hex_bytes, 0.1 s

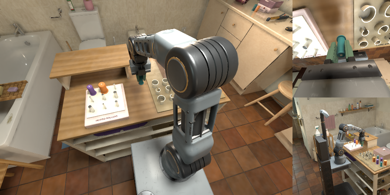R -29 470 462, 1 100 -1, 97 -1 24, 21. Base. Camera 620, 0 82 57, 100 0 0

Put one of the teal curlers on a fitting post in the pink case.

84E6E37E2807807804FEB800800800
